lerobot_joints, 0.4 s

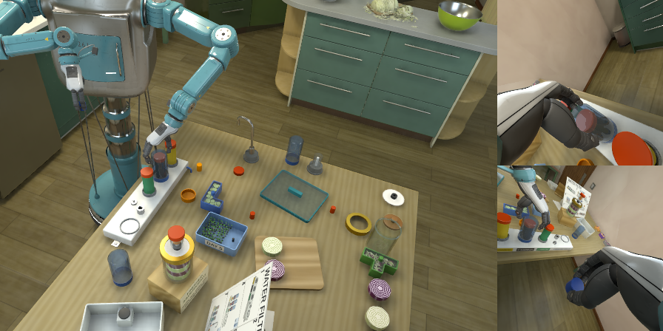R joints 84 18 -85 125 47 -95 86, 376 12 279, 0 0 -100, 96 28 0, 23, tips 15 25 124, 21 63 125, 4 63 125. L joints 90 64 -113 98 99 -30 -22, 471 290 150, -1 1 -100, -67 74 1, 64, tips 15 -7 124, 21 -86 125, 4 -86 125. Torso joints 438. Base. Camera 1531 534 1146, -72 6 -69, -1 100 9
{"right_j1.pos": 84.0, "right_j2.pos": 17.8, "right_j3.pos": -85.1, "right_j4.pos": 124.6, "right_j5.pos": 47.4, "right_j6.pos": -95.3, "right_j7.pos": 86.2, "right_grip.pos": 23, "right_thumb_x.pos": 14.6, "right_thumb_y.pos": 25.0, "right_thumb_z.pos": 124.0, "right_index_x.pos": 21.0, "right_index_y.pos": 62.6, "right_index_z.pos": 125.3, "right_middle_x.pos": 4.4, "right_middle_y.pos": 62.6, "right_middle_z.pos": 124.7, "left_j1.pos": 89.6, "left_j2.pos": 63.6, "left_j3.pos": -113.1, "left_j4.pos": 98.0, "left_j5.pos": 98.6, "left_j6.pos": -29.7, "left_j7.pos": -21.6, "left_grip.pos": 67, "left_thumb_x.pos": 15.5, "left_thumb_y.pos": -6.9, "left_thumb_z.pos": 124.5, "left_index_x.pos": 21.3, "left_index_y.pos": -86.0, "left_index_z.pos": 125.4, "left_middle_x.pos": 3.7, "left_middle_y.pos": -86.2, "left_middle_z.pos": 124.9, "t1.pos": 437.7, "forward.pos": 0.0, "left.pos": 0.0, "turn_left.pos": 0.0}

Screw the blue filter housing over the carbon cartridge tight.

{"right_j1.pos": 83.9, "right_j2.pos": 17.7, "right_j3.pos": -85.1, "right_j4.pos": 124.6, "right_j5.pos": 47.3, "right_j6.pos": -95.3, "right_j7.pos": 86.2, "right_grip.pos": 8, "right_thumb_x.pos": 15.6, "right_thumb_y.pos": 40.1, "right_thumb_z.pos": 120.0, "right_index_x.pos": 20.6, "right_index_y.pos": 51.6, "right_index_z.pos": 121.3, "right_middle_x.pos": 4.4, "right_middle_y.pos": 57.5, "right_middle_z.pos": 122.8, "left_j1.pos": 89.8, "left_j2.pos": 64.8, "left_j3.pos": -114.6, "left_j4.pos": 108.5, "left_j5.pos": 53.4, "left_j6.pos": -33.4, "left_j7.pos": 42.0, "left_grip.pos": 67, "left_thumb_x.pos": 15.6, "left_thumb_y.pos": -6.6, "left_thumb_z.pos": 124.5, "left_index_x.pos": 21.3, "left_index_y.pos": -86.2, "left_index_z.pos": 125.4, "left_middle_x.pos": 3.8, "left_middle_y.pos": -85.6, "left_middle_z.pos": 124.9, "t1.pos": 438.2, "forward.pos": -0.2, "left.pos": 0.1, "turn_left.pos": 0.0}
